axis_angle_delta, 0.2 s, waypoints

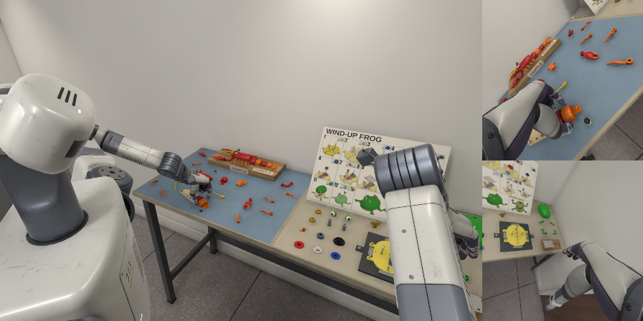R 633 -129 289, 0 0 -100, 100 0 0, 96, tips 15 -12 123, 21 106 124, 4 106 125, -13 107 122, -28 104 102. L 319 525 29, 0 0 -100, -89 -45 -1, 25, tips 15 -19 124, 15 -75 125, 7 -43 74, -10 -40 65, -22 -40 58. Base. Camera 228 -386 685, 24 85 -48, 96 -29 -3

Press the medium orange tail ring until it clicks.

right position: 0.0 0.0 0.0
left position: -0.4 0.0 1.3; rotation: -0.48 0.06 -0.87 2.3; gripper: 2.5; thumb: 0.0 0.0 0.0; index: 0.0 0.1 0.0; middle: 0.0 0.0 -0.1; ring: 0.0 0.0 0.1; little: 0.0 0.0 0.0
base: 0.0 0.0 0.0
